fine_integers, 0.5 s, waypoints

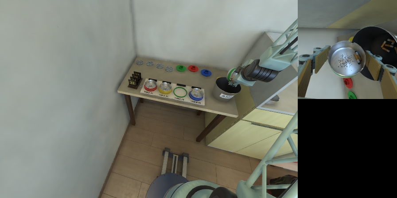R 833 -202 212, 74 -18 -65, -60 27 -75, 98. Base. Camera 53 230 758, 60 16 -79, 26 -97 0
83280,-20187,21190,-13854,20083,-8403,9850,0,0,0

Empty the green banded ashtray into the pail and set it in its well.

82922,-19710,19828,-5073,20415,-5901,8844,26,0,0
